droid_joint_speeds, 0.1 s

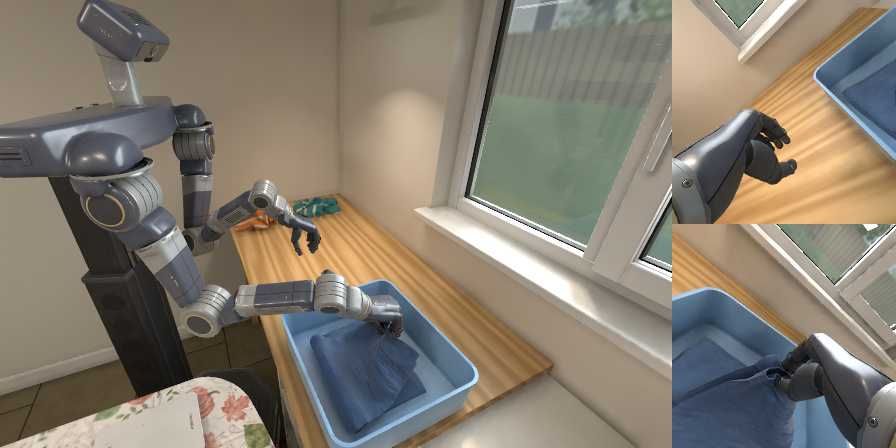R joints 6 25 7 78 25 -61 -37, 611 -221 939, 21 7 -97, 92 33 22, 1, tips 14 36 125, 22 51 126, 5 52 127, -13 47 122, -28 49 109. L joints -87 21 59 114 -43 -92 31, 413 66 1002, 0 0 -100, -94 -34 0, 25, tips 15 -27 125, 21 -67 125, 4 -67 125, -13 -67 122, -28 -70 109. Torso joints 692. Base. Camera 438 -789 1542, 7 88 -46, 100 -8 0

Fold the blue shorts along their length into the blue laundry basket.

[0.02, 0.06, 0.01, 0.30, -0.02, -0.28, 0.16, 1.00, 0.000, 0.000, 0.000, 0.000, 0.000, 0.000, 0.000, 0.000, 0.000, 0.000, 0.000, 0.000, 0.000, 0.000, 0.000, 0.00, 0.00, 0.00, 0.00, 0.00, 0.00, 0.00, 0.74, 0.000, 0.000, 0.000, 0.000, 0.000, 0.000, 0.000, 0.000, 0.000, 0.000, 0.000, 0.000, 0.000, 0.000, 0.000, 0.000, 0.000, 0.000, 0.00]
